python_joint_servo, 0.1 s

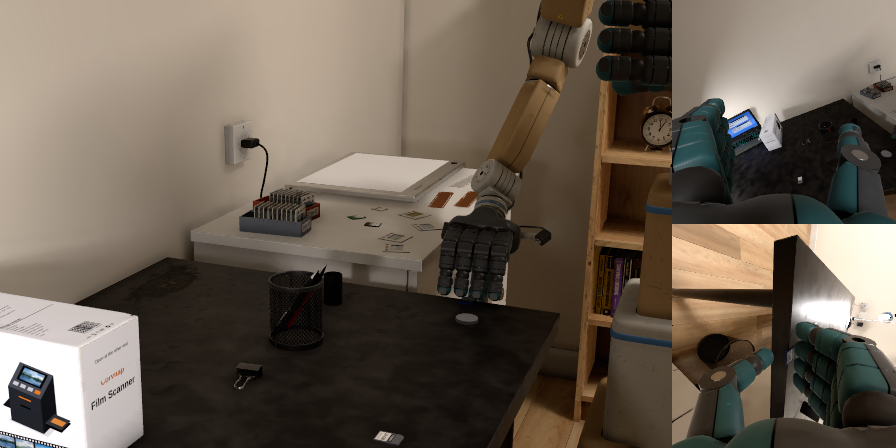R joints -39 12 80 141 -22 -136, 218 -352 743, 83 7 -55, 55 4 83, 30, tips 0 -29 180, 43 26 184, 14 26 184, -14 26 184, -43 26 184. L joints 42 4 59 91 -78 -13, 627 -89 1191, 4 -100 -7, -92 -1 -39, 156, tips 0 97 180, 43 -93 183, 14 -93 183, -14 -93 183, -43 -93 183. Torso joints 690. Camera 1678 13 1282, -89 -38 -27, -39 92 0
right.servo_j([-0.689, 0.210, 1.394, 2.453, -0.379, -2.369])
right.gripper.move(0.030)
right.move_thumb(0.000, -0.029, 0.180)
right.move_index(0.043, 0.026, 0.184)
right.move_middle(0.014, 0.026, 0.184)
right.move_ring(-0.014, 0.026, 0.184)
right.move_little(-0.043, 0.026, 0.184)
left.servo_j([0.741, 0.065, 1.022, 1.590, -1.365, -0.234])
left.gripper.move(0.156)
left.move_thumb(0.000, 0.097, 0.180)
left.move_index(0.043, -0.093, 0.183)
left.move_middle(0.014, -0.093, 0.183)
left.move_ring(-0.014, -0.093, 0.183)
left.move_little(-0.043, -0.093, 0.183)
torso.move(0.690)

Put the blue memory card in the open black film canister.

right.servo_j([-0.674, 0.208, 1.375, 2.461, -0.381, -2.378])
right.gripper.move(0.031)
right.move_thumb(0.000, -0.030, 0.180)
right.move_index(0.043, 0.027, 0.184)
right.move_middle(0.014, 0.027, 0.184)
right.move_ring(-0.014, 0.027, 0.184)
right.move_little(-0.043, 0.027, 0.184)
